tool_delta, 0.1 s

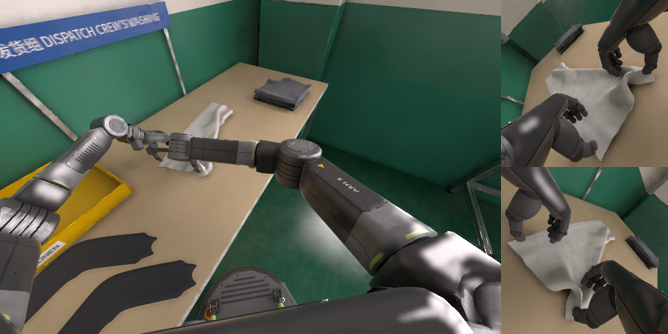R -197 518 428, 0 100 0, 0 0 100, 44, tips 15 17 124, 21 77 126, 4 76 125, -13 77 122, -27 79 109. L -344 518 479, 0 100 0, -63 0 -78, 48, tips 15 -15 124, 21 -79 125, 4 -79 125, -12 -79 122, -28 -81 109. Base. Head -8 48. Camera 556, 1 78 63, 100 -1 0

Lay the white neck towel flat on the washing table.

R499501505t500500500m500500500r500500500l500500500 L501500505501501500499t500500500i500500500m500500500r500500500l500500500 B500500500
